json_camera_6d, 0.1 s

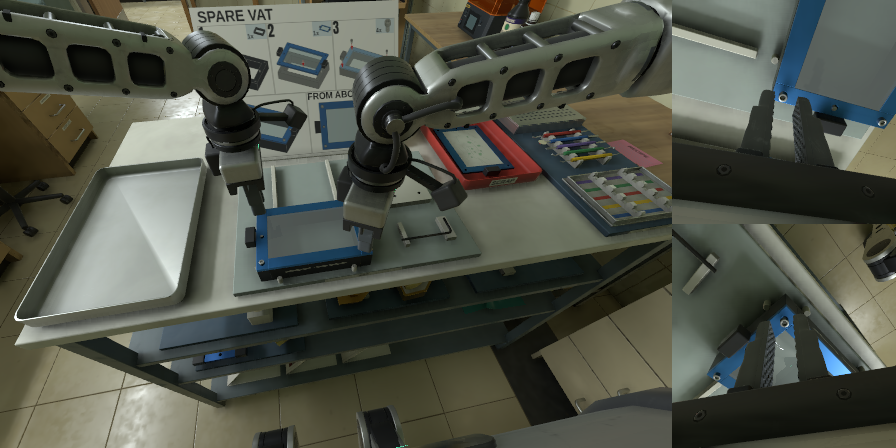R 48 20 417, 0 64 77, -33 73 -60, 18. L -130 -37 464, 1 64 77, 24 74 -62, 18. Base. Head -10 50. Camera 412, 0 -64 -77
{"right": {"position": [0.048, 0.020, 0.417], "rotation": [0.942, 0.256, -0.215, -0.335, 0.726, -0.601], "gripper": 0.018}, "left": {"position": [-0.130, -0.037, 0.464], "rotation": [0.971, -0.187, 0.148, 0.238, 0.745, -0.623], "gripper": 0.018}, "base": [0.000, 0.000, 0.000], "head": [-0.168, 0.879]}

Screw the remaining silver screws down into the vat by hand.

{"right": {"position": [0.048, 0.020, 0.419], "rotation": [0.949, 0.242, -0.203, -0.316, 0.731, -0.605], "gripper": 0.018}, "left": {"position": [-0.130, -0.035, 0.465], "rotation": [0.968, -0.195, 0.155, 0.250, 0.742, -0.622], "gripper": 0.018}, "base": [0.000, 0.000, 0.000], "head": [-0.168, 0.878]}
